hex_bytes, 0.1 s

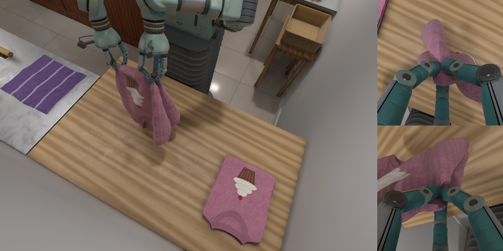R -244 632 580, 18 93 -31, 13 29 95, 4, tips 0 -10 146, 2 4 147, -13 8 145. L -78 538 450, -3 91 -42, -90 -21 -39, 5, tips 0 12 146, 3 -4 147, -15 -4 145. Base. Camera 1003, 6 89 45, 100 -7 0

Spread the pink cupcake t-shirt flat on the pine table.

8427F47F781E83B88FD6B80080080080080080080080080080C8AE8307647FF874DB7800800800800800800800800800800800800
